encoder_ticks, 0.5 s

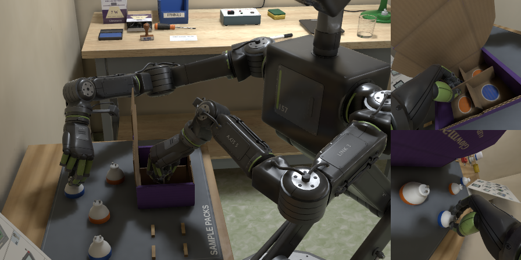R joints 70 36 -52 65 90 -69 -76, 647 -211 60, 42 -3 -91, 6 100 0, 15, tips 15 32 124, 23 63 125, 6 62 125, -10 41 58, -22 41 52. L joints 79 15 -81 108 47 -78 69, 452 -89 61, 2 -11 -99, -90 43 -6, 0, tips 15 -42 124, 24 -54 125, 6 -54 125, -10 -43 56, -22 -42 51. Torso joints 341. Base. Camera 903 769 754, -46 -73 -50, -84 54 0
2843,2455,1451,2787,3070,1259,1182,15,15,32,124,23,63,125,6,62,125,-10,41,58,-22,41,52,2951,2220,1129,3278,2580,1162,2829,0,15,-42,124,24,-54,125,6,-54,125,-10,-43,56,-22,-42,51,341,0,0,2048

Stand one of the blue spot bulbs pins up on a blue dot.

2892,2511,1476,2936,3050,1217,1333,0,16,43,121,23,57,123,6,57,123,-10,42,57,-21,41,52,2950,2220,1128,3279,2579,1162,2830,22,15,-28,124,25,-67,125,6,-67,125,-10,-41,58,-21,-40,53,341,0,0,2048
